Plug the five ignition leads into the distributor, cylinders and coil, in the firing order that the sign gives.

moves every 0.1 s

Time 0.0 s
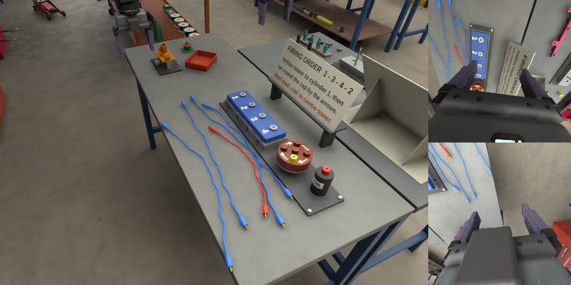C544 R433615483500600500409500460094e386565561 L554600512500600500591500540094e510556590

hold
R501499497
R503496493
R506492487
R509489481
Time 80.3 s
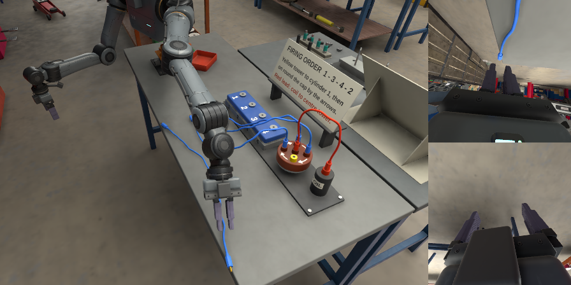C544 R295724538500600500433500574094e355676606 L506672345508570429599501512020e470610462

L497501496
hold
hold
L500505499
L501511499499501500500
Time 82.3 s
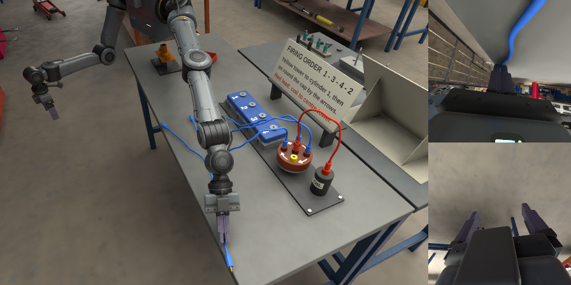C544 R295724538500600500433500574094e355676606 L506686344506569428600501509004e485621466

L501498499
L505494499499500500500e487497497
L507498505500500500500e471494494
L509503514e465492493
L514503519
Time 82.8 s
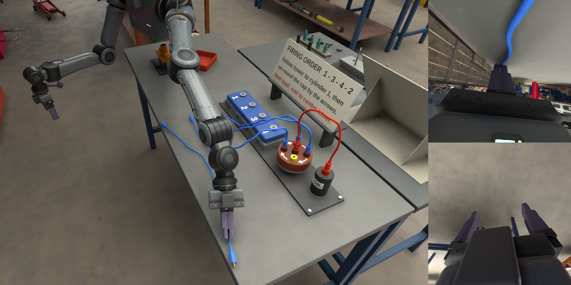C544 R295724538500600500433500574094e355676606 L509686348506569428600501508004e475618464

L519500523
L521499526
L518499524
L513500521
L508501516
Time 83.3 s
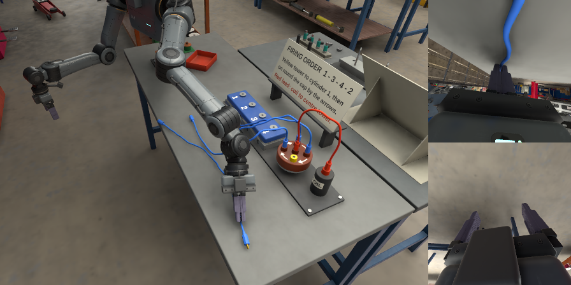C544 R295724538500600500433500574094e355676606 L519686361506569428600500509004e464617463

L505501511501500500521
L503501505
Le502497499
L500500500
hold
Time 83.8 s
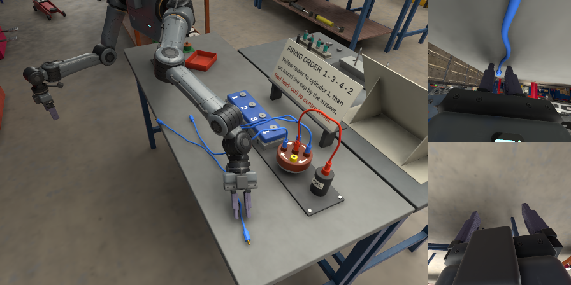C544 R295724538500600500433500574094e355677606 L520686363506569428600500508025e463616463

hold
hold
hold
L501500497500499500500
L502500493500499500503
L502500488501499500500
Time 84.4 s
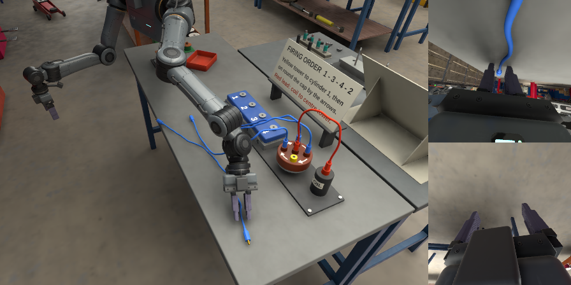C544 R295724538500600500433500574094e355677606 L520686361506570429600500509025e464616463

L504500484501498500500
L504501481501498500500
L504502481
L503502484500499500500
L503499487
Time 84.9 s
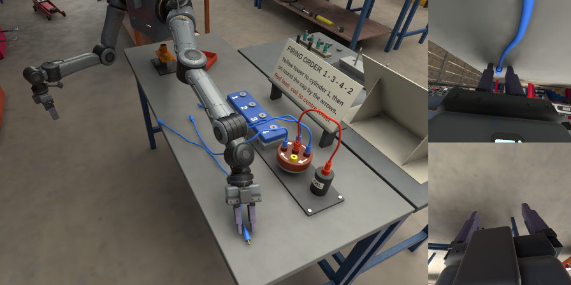C544 R295724538500600500433500574094e355677606 L522687351509571430599500512028e481619464

L503494489498500499500
L501498494499500499500e522504508
L496504499501501501500
L497506502
L499501500500500500500
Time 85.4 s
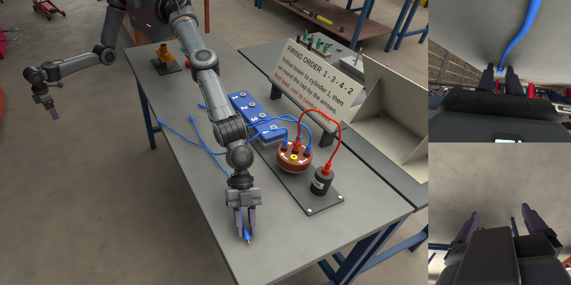C544 R295724538500600500433500574094e355677606 L522687349508571430599500512028e492620468

L500500499500500500472
L500500499500500500500
L500500500
hold
hold
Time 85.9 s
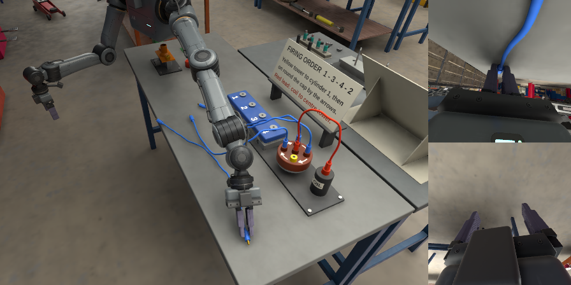C544 R295724538500600500433500574094e355677606 L522687349509571430599500512014e492620467

hold
hold
hold
L501495500e492498497
L503490501e482496494
L507484503500498502500e477494493
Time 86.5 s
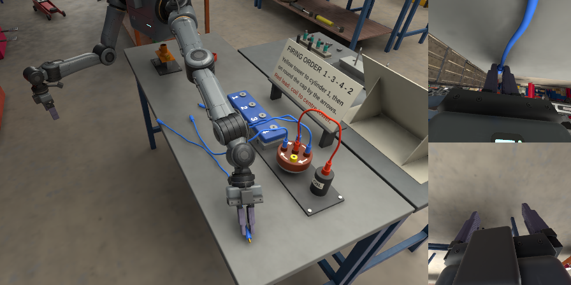C544 R295724538500600500433500574094e355677606 L523684349509571430599500512014e488620466

L513478506500495503500e482489494
L523474510500491506500
L533474515499486509500
L538477518498481513500
L536481519497477516500
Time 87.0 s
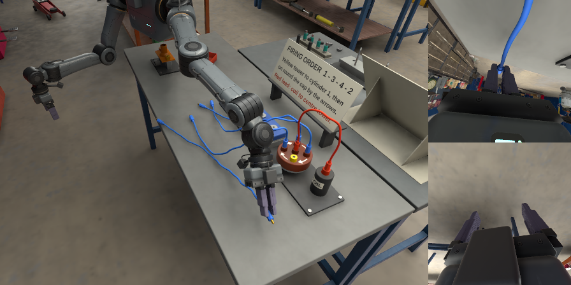C544 R295724538500600500433500574094e355676606 L539670357514571431591518538014e483612464

L531485518496473517500
L522489515495471517500
L513491513493471518500e486481496
L509492512492469518500e484478497
L508493512492469518500
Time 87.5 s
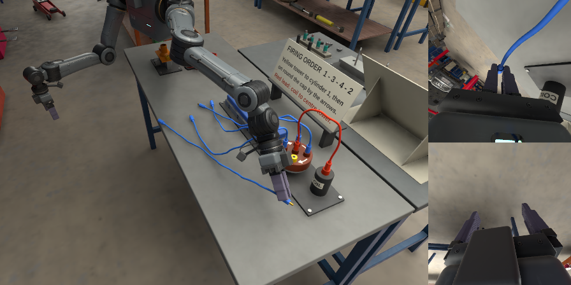C544 R295724538500600500433500574094e355676606 L548665365528570434545551573014e478602463

L508493512492469518500
L508493513492469518500
L507493513492469518500
L507493513492469518500
L506493512491469518500
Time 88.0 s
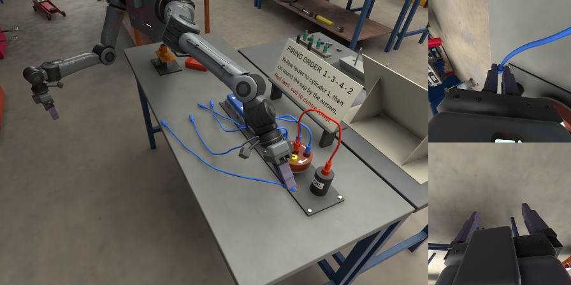C544 R295724538500600500433500574094e355676606 L552661372540573444478567571014e474591463

L505493512490469517500
L504494513488469515500e498478505
L501494513486470514500
L500494513484470513500
L499494512483469511500
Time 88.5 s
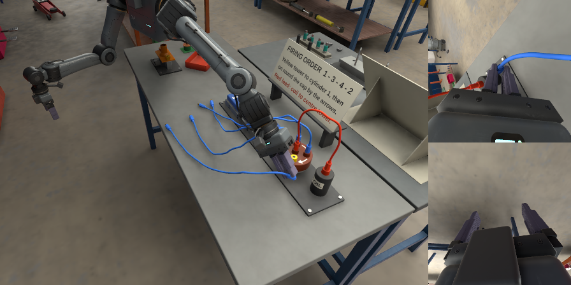C544 R295724538500600500433500574094e355677606 L554657379550571451429566523014e472579466

L499495512483469511500
L498495513483469511500
L499495513483469510500
L498495513483470510500
L498495514482470511500e504486505
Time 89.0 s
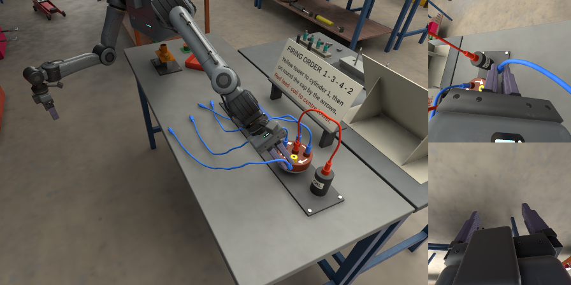C544 R295724538500600500433500574094e355677606 L553655387562568461422546457014e469572468

L498495514482469511500e507487505
L499497514483470510500e507491504
L502498514484472509500e508494504
L504499515484474507500e509495503
L506501514486479505500
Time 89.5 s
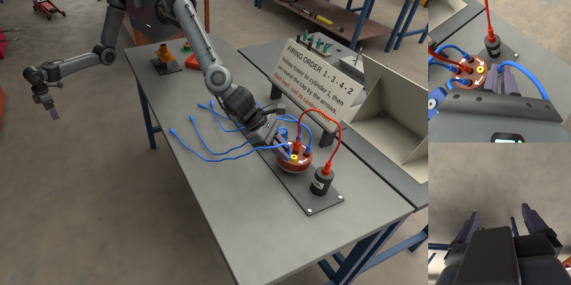C544 R295724538500600500433500574094e355677606 L553653395567569474453513413014e474567471

L507502512489484504500
L506502509493489502500
L504502505496493501500
L502501502498496500500
hold
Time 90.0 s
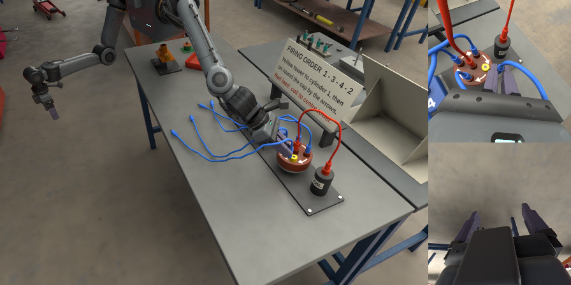C544 R295724538500600500433500574094e355677606 L556654398569569478468502405014e476566471

hold
hold
hold
hold
hold
L502501503
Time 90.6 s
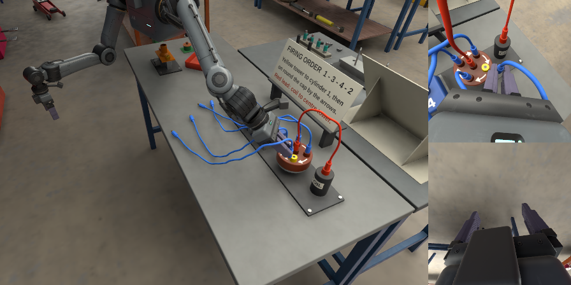C544 R295724538500600500433500574094e355677606 L556654398569568478468502405014e476566471

L505502506500500501500
L508504510499500501500
L511505512499501501500
L512507513499501501500
L510508511499500501500
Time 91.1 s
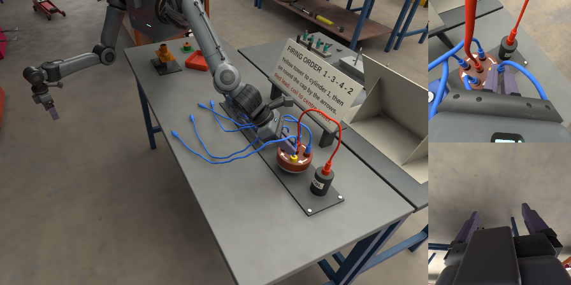C544 R295724538500600500433500574094e355677606 L560656403568569477467501406014e479564473

L507508508500500501500
L504508504
L502508502
L501507501
L500505501499500501500
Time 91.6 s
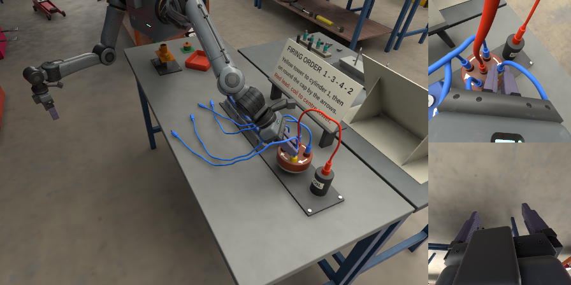C544 R295724538500600500433500574094e355677606 L562660406568570477467500406014e481566473

hold
L499504501
hold
hold
L499506501
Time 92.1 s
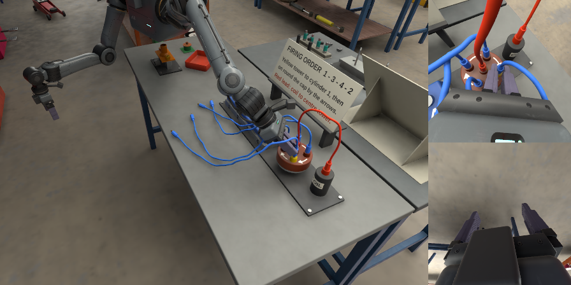C544 R295724538500600500433500574094e355677606 L562661406568570476467499406014e481566473

L499508502501500502500
L498510503
L498513504502500503500
L497515505e508504500
L498514505
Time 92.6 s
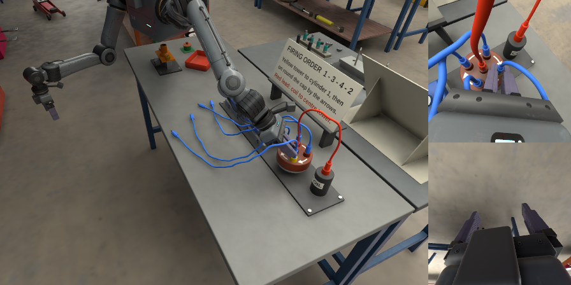C544 R295724538500600500433500574094e355677606 L562663406567570477467500406014e482567472

L497513505
hold
hold
L498507503501501502500
L499502501500500501510
L500500500500500501509
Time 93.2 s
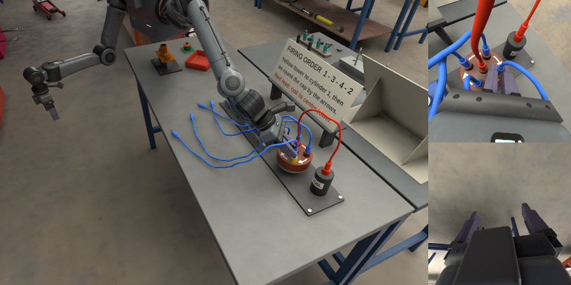C544 R295724538500600500433500574094e355677606 L562663406568570477467500406014e482567472

hold
hold
hold
hold
hold
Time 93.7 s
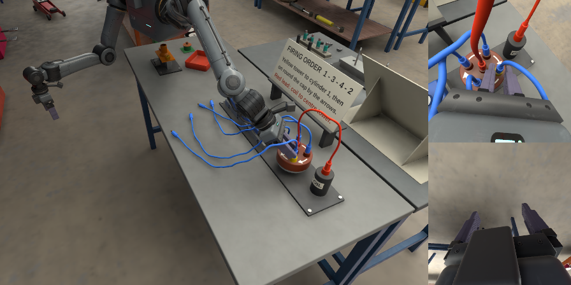C544 R295724538500600500433500574094e355677606 L562663406567571477467500406023e482567472

hold
hold
hold
L501501501
hold
hold
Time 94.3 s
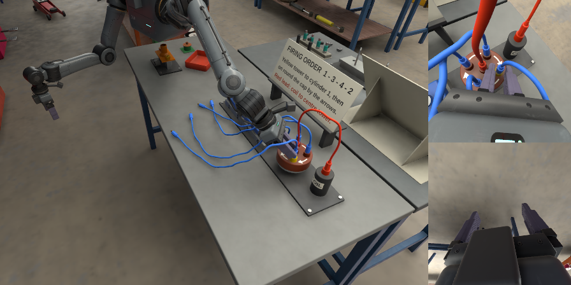C544 R295724538500600500433500574094e355677606 L562663406567571477467500406023e482567472

hold
L498497501
L495494502
L490489503
L485483504
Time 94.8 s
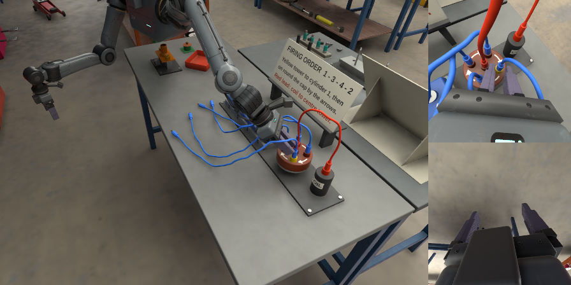C544 R295724538500600500433500574094e355677606 L559659407567571477467500406023e480564474

L481479506
L479477507
L479476507e486478513
L478475508501500500509e486478514
L474477510502500502500e486477517
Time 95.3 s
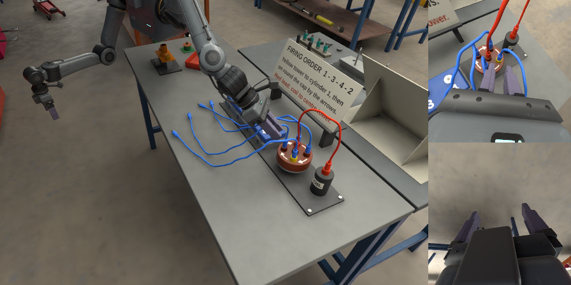C544 R295724538500600500433500574094e355676606 L547646411567571477467500406023e472552480

L470480512503501505500
L468485517505502509500
L468490524506502513500e489476524
L471495532508503517500e487479524
L474500540511504520500e491482523
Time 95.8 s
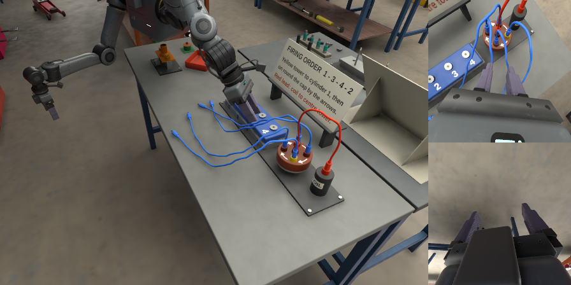C544 R295724538500600500433500574094e355676606 L530639425547587483462503408032e465538493

L478504547512504522500e499485520
L482507550512504524500e505489515
L485509551512505524500e508494508
L485511551512505523500e510499501
L486516549511504521500e510505493
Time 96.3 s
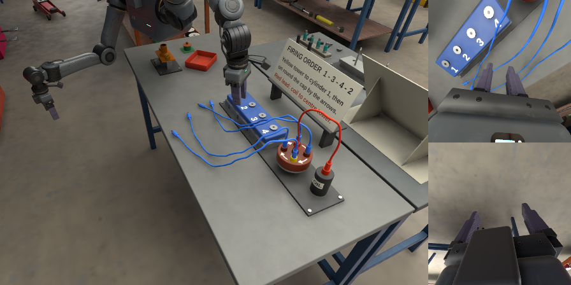C544 R295724538500600500433500574094e355676606 L521644452506600502452505412032e467533500

L488520548510504520500e511511485
L489524546510504518500e513516479
L490527544509503517500e520516481
L490529543508503517500e527516484
L491528542508503516500e524522480
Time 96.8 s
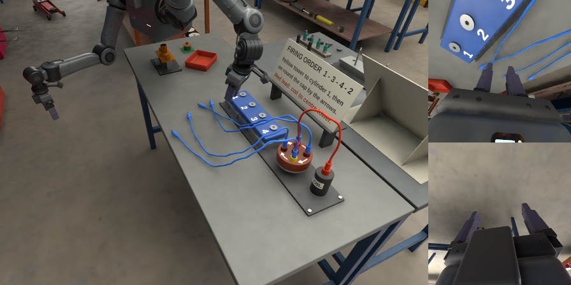C544 R295724538500600500433500574094e355677606 L515658477473594519445502416032e476541491

L492524538508502514500e521523480
L493520532506502511500
L495515523504502508500
L497509514503501505500
L499504506502501503500
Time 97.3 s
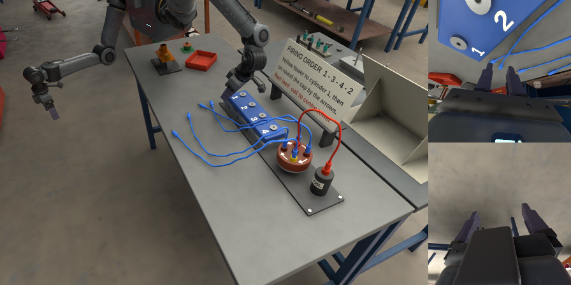C544 R295724538500600500433500574094e355677606 L512667491459587529442500418032e485550484

hold
L500500500500500500500
hold
B500499499
B497491492
B492476481
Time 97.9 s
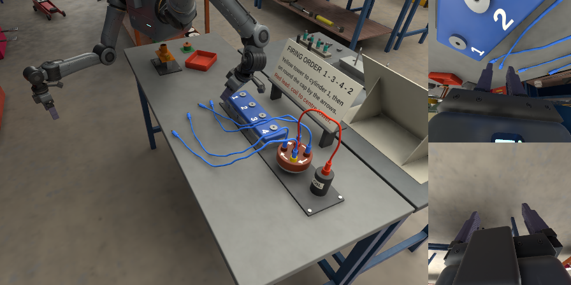C544 R294724540500600500434500575094e354677608 L511666491459587529441500419032e484550485

B488463470
B487457466
B489460468
B492472477
B497489490
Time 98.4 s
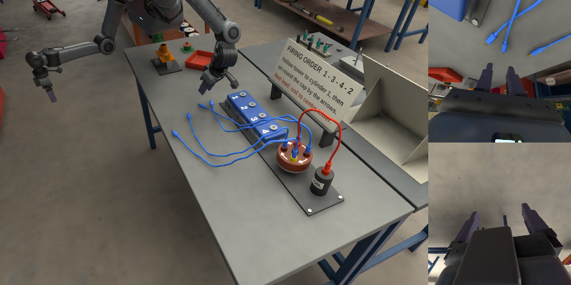C544 R278724578500600500443500582094e348677636 L488667504463586534433500426032e462550499

hold
hold
hold
hold
hold
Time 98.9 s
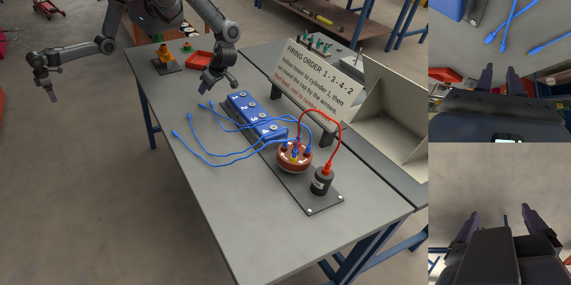C544 R279724576500600500443500582094e348677636 L489667503463586534433500426032e463550499

hold
hold
L500505500500500500496
L498512501
L498519500500501500500
